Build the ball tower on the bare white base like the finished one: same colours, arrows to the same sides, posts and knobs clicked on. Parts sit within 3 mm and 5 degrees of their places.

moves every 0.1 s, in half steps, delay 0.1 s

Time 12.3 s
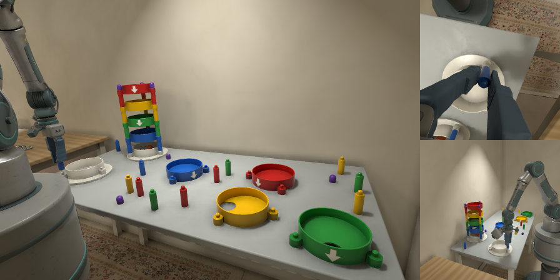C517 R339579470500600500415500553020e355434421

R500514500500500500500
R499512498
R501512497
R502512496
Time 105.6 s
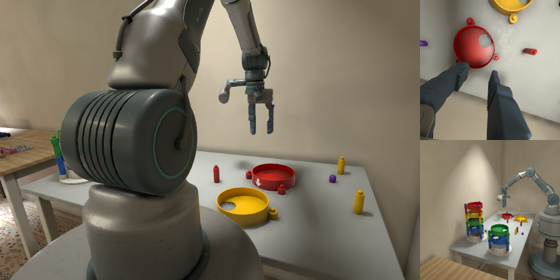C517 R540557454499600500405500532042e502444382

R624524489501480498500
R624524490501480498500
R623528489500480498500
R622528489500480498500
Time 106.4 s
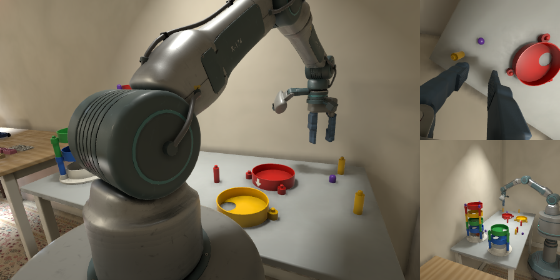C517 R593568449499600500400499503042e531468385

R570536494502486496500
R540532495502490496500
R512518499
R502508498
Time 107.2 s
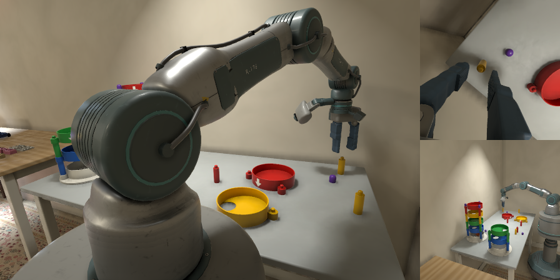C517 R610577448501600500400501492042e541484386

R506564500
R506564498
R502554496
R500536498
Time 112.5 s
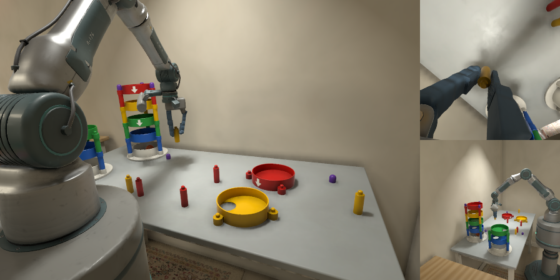C517 R456563489500600500401500485020e437445413

hold
hold
hold
hold
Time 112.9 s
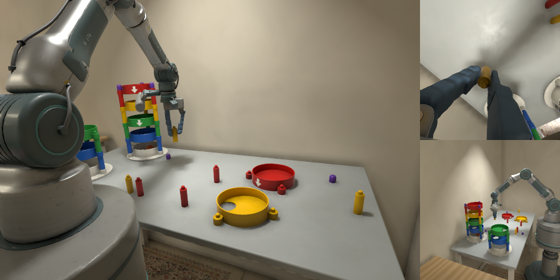C517 R455563489499600500401499485020e434445414

hold
hold
R479490503
R459478506500498498500
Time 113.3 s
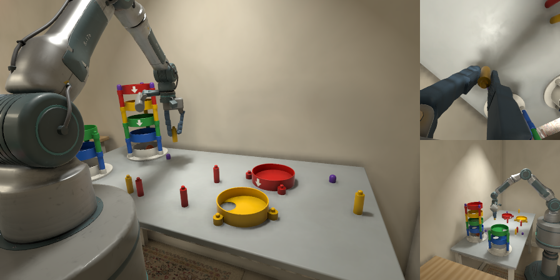C517 R454563489499600500401499485020e434445414

R426464512
R401458513500498500500
R384456516500496500500
R380458517
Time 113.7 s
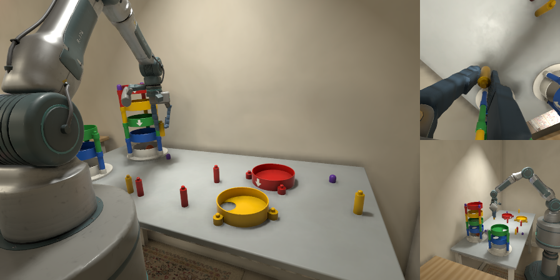C517 R438555492500600500401500483020e427442412

R377462517500498502500
R377464518500498502500
R377466518
R377466518500496502500
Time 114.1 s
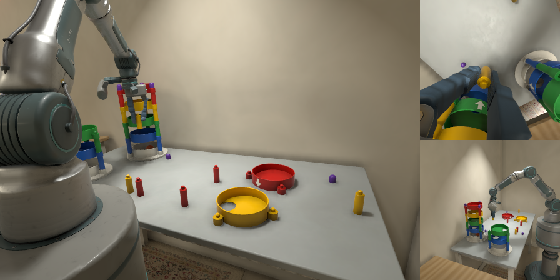C517 R413547496501600500402501482020e416441411

R377470517
R376470516
R374472516500498500500
R374474518502496500500
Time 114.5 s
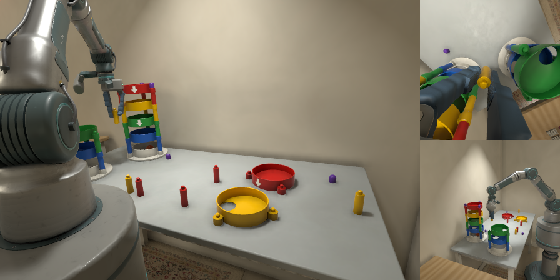C517 R388540499500600500402500480020e405443413

R374480519
R375484518500498502500
R384494517500498502500
R396506516
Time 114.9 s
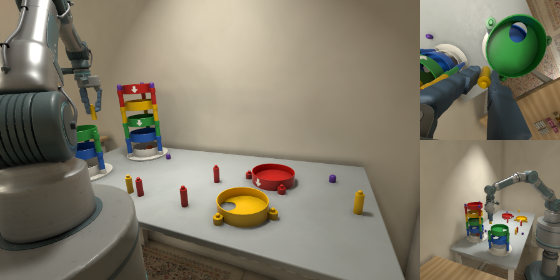C517 R362535503500600500402500478020e393450416

R428518510502498502500
R460524505
R483516502
R494508501500500500500
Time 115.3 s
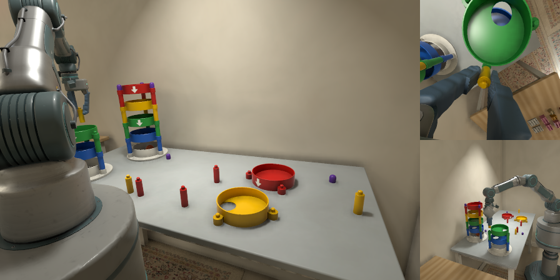C517 R350539504500600500403500477020e385457420

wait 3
R498502502
R497506503
R499510504498500500500
R499514504
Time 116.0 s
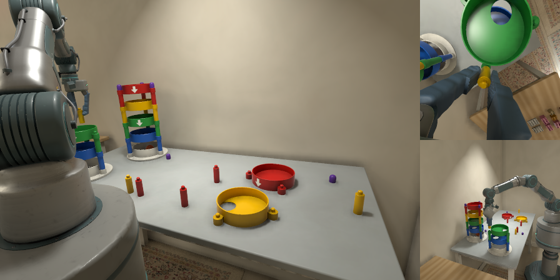C517 R349539505500600500403500477020e384458421

R497514503
R496514501
R496514499
R498514500
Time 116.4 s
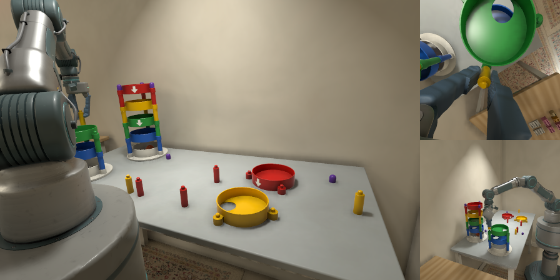C517 R350542505500600499403500477020e384460422

R498514502
R498514502
R498512500
R498514500
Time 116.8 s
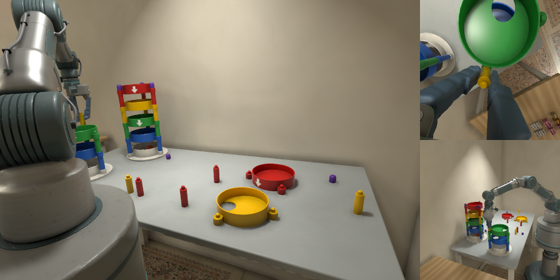C517 R350544505500600499403500477020e384460422

R498514500
R496512499
R496516499
R496520499
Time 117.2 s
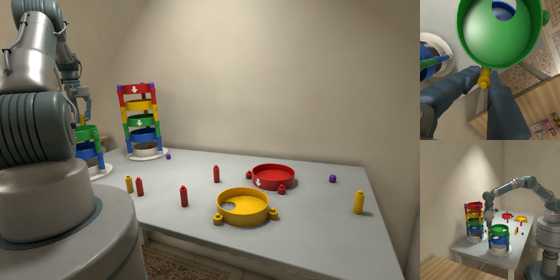C517 R350546505500600500403500477020e384460422

R498524500
R498530500
R498532500
R498538500
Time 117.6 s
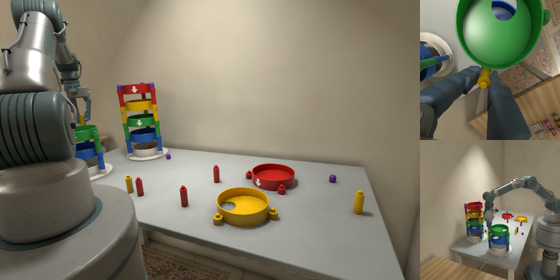C517 R350546505500600500403500477020e384461422

R498542500
R496504501
R496504501498500500500
hold
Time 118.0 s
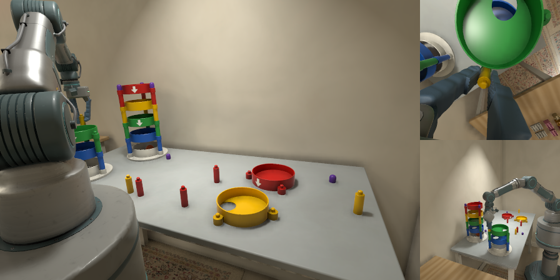C517 R350546505500600500403500477020e384461423

R499504496
hold
hold
hold
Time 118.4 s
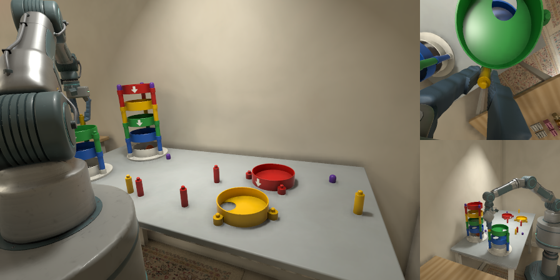C517 R350546505500600500403500477020e384461422

R498502500500500500500
hold
hold
hold
R496502499500500500522
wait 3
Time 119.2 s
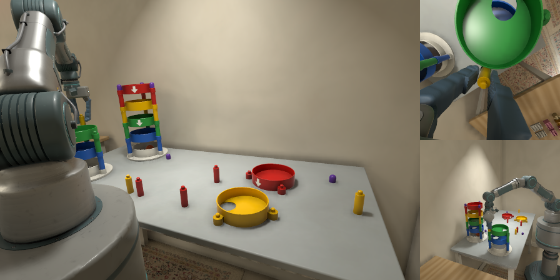C517 R350546505500600500403500477032e384460422

hold
hold
R498494502
R496476499498500500500
R494454499
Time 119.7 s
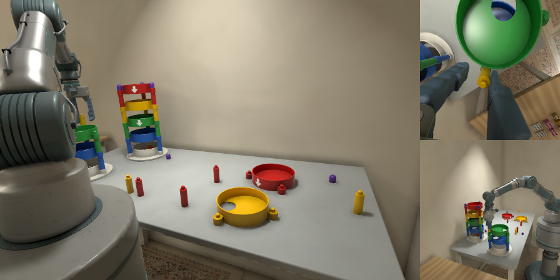C517 R350545505500600500403500477042e384460422

R494434499
R503432495
R529448482500498500500
R560472469
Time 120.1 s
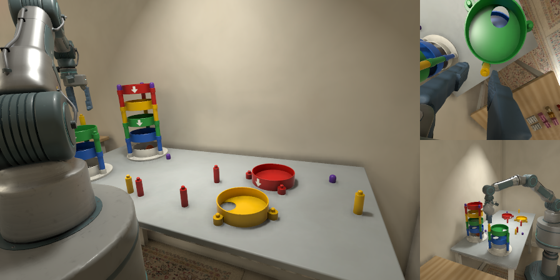C517 R350532504500600499403500477042e385458420

R591488454
R607498445
R617506441500498500500
R617510441
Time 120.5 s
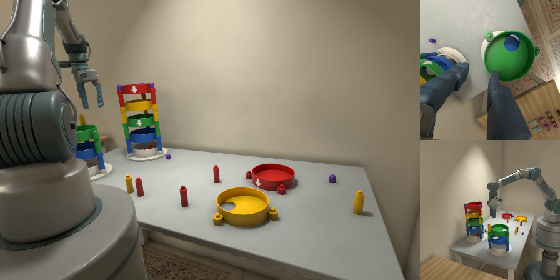C517 R370530494499600500403499476042e395444410

R615512439499498498500
R615514439
R616516440
R616516440499498498500
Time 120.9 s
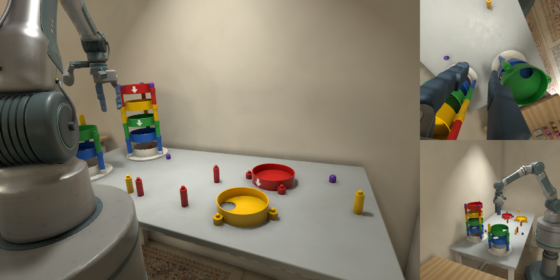C517 R395532482499600500403499475042e407432399

R616516440
R616518443
R617518441
R616520441499498498500
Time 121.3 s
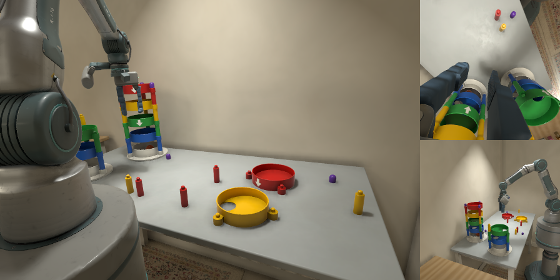C517 R419535470499600499404499474042e416426389

R616520441
R617520442
R615520442
R615520442501498498500
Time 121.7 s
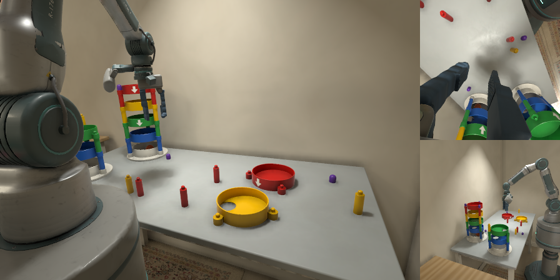C517 R444539457499600499404499473042e424424382

R617522442
R618522441499498498500
R618522441
R618524442
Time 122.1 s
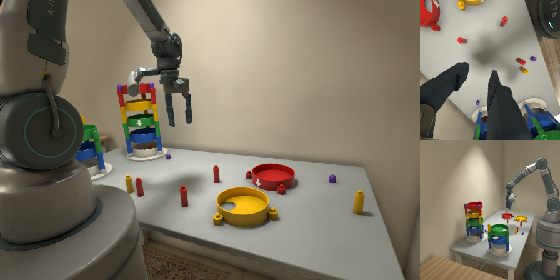C517 R468543445499600500404499471042e432423378

R618524442499498496500
R618524442
R617524442
R618526441499498498500
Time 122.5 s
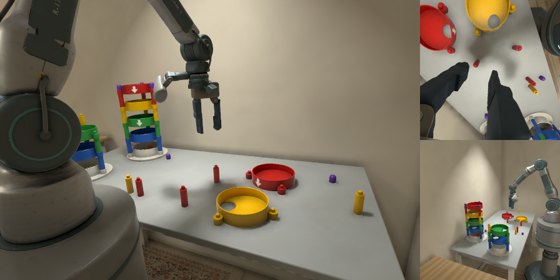C517 R493548433499600500405499470042e441424376

R617526443
R618526442
R618526442
R620526443499498497500
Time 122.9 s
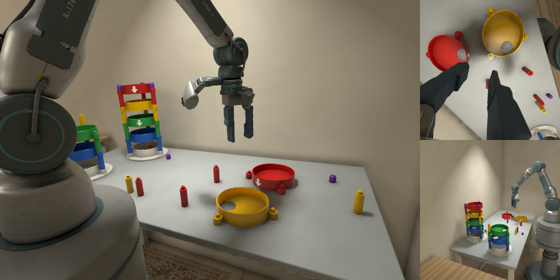C517 R517553421499600500405499469042e454428376

R618528442
R619530441
R617530441
R619530441499498497500
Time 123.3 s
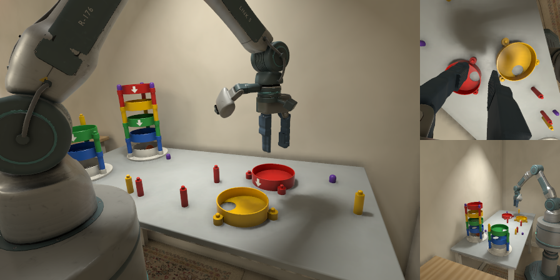C517 R541559409499600500405499468042e469436374

R617532443
R617536443
R616538441
R614540442499498496500
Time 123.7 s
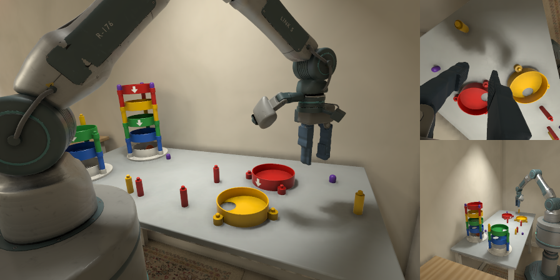C517 R566566397499600499405499468042e486447371

R605542448
R589542456
R562538468
R534530482501498498500
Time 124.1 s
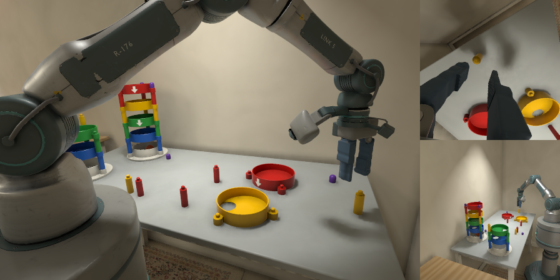C517 R586574387499600499406499467042e500462367

R513516494
hold
hold
hold
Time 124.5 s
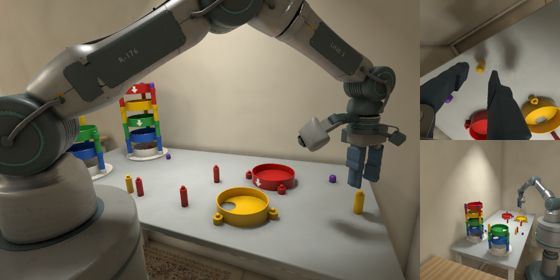C517 R589577385500600500406500466042e503467366

R499514504500502500500
R502528507
R504540508501502498500
R504544506
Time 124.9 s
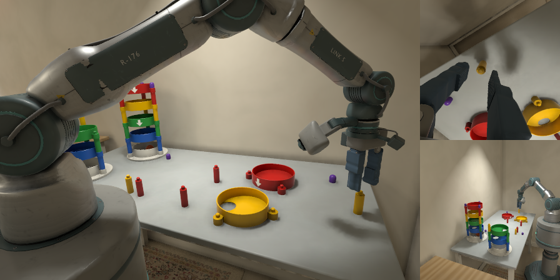C517 R590581386500600500406499467042e505470367

R503548503
R504550501
R502538501
R500526500
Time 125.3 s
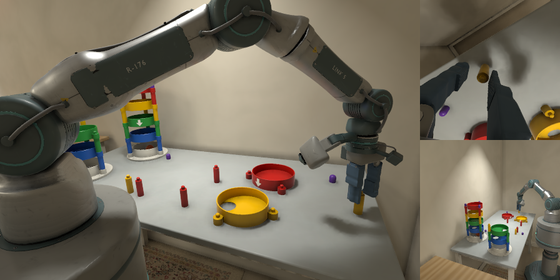C517 R591590387500600500406500467042e508476368

R498512499
hold
hold
hold
R496500501500500500460
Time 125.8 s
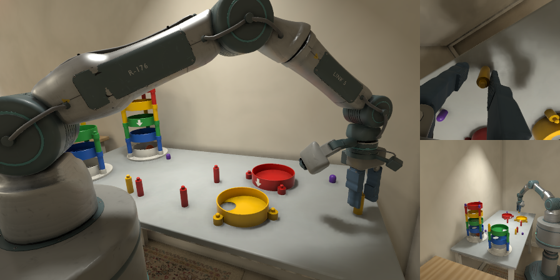C517 R592593387500600500406500467042e509478368

R496500501500500500460
R496500499500500500460
hold
R496498499
